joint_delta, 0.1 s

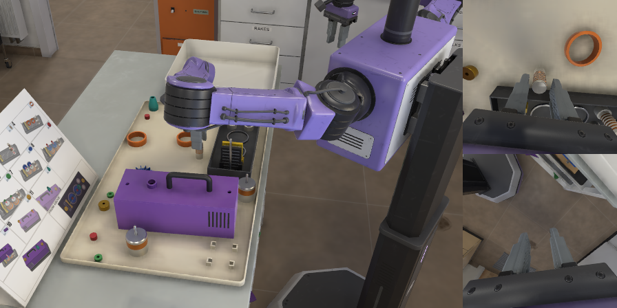R joints 131 92 66 137 55 128 -78, 337 -322 1072, 0 0 -100, 98 -21 0, 33. L joints 108 53 58 114 70 83 57, 455 216 926, 0 0 -100, 41 -91 0, 35. Torso joints 787. Base. Camera -274 1042 1742, 47 -63 -62, -79 -61 2

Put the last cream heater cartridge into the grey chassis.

R500501500500500500500500 L492498498498495490506500 B500500500
